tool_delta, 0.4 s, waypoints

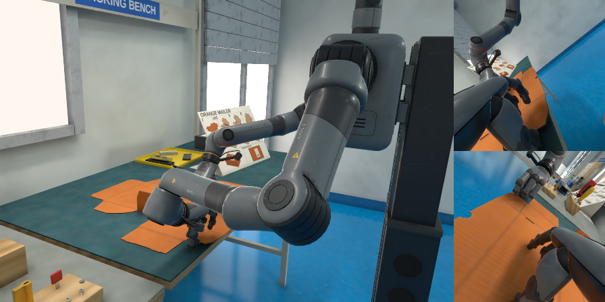R -60 463 1109, 0 100 -1, -48 -1 -88, 64, tips 17 -9 122, 28 99 125, 6 44 75, -13 40 67. L -51 466 877, 15 94 32, -39 35 -85, 28, tips 17 -15 108, 27 -76 109, 6 -44 75, -13 -40 67. Base. Camera 1299, 1 24 97, 100 -4 0

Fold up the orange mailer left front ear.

R500495511502500500485t499504501i499489502m500500500r500500500 L498493488528500499495t500495498i500500500m500500499r500500499 B500500500
